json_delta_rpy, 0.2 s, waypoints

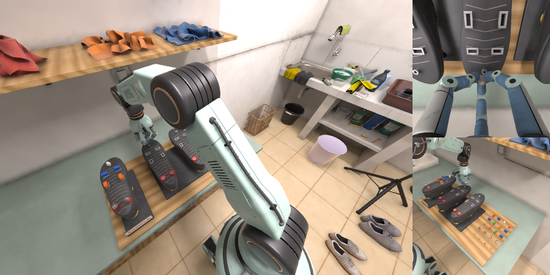R 564 125 197, -1 0 -100, 50 87 0, 10, tips 0 -12 146, 12 7 146, -12 7 146. Base. Camera 35 163 714, 53 -40 -75, -60 -80 0

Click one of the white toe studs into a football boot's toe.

{"arm": {"position": {"x": 1.9, "y": 7.5, "z": -8.0}, "rotation": {"roll": 0.4, "pitch": -0.2, "yaw": 0.0}, "grip": 0.00, "thumb": {"thumb_x": 0.0, "thumb_y": 11.1, "thumb_z": -5.5}, "index": {"index_x": -15.9, "index_y": -7.1, "index_z": -9.0}, "middle": {"middle_x": 15.0, "middle_y": -8.1, "middle_z": -9.0}}, "base": {"forward": -0.2, "left": -0.2, "turn_left": 0.0}}
